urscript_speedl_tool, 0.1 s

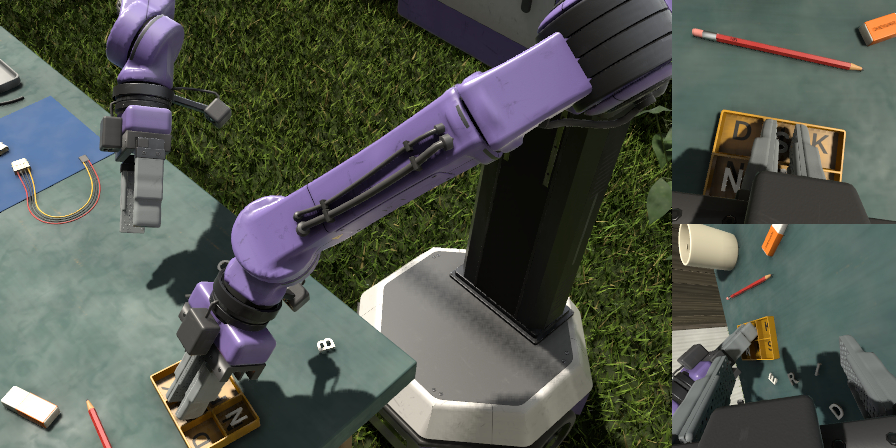R -228 590 590, -2 64 -77, -41 70 59, 94. L -159 672 405, -49 81 -32, -55 0 84, 14. Camera 698, 0 71 70, 100 0 0

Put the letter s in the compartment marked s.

speedl(in_tool([0.000, 0.000, 0.000, 0.00, 0.00, 0.00]), a=5) # right
rq_move(0) # right
speedl(in_tool([0.020, 0.001, -0.026, 0.00, 0.00, 0.00]), a=5) # left
rq_move(207) # left
